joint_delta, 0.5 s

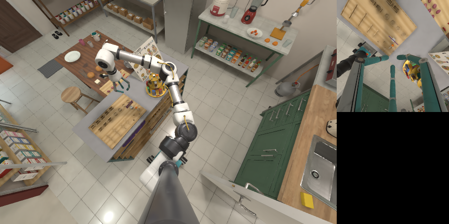R joints 98 39 -80 74 -88 106 -72, 598 -200 367, 0 0 -100, 30 -96 0, 29, tips 0 -21 200, 18 10 200, -18 10 200. Torso joints 480. Base. Head -50 68. Camera 16 -52 1120, 24 -28 -93, -76 -65 0

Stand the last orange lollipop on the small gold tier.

R512443411399546521457504t500498500i502501500m499501500 B500500500 E500500
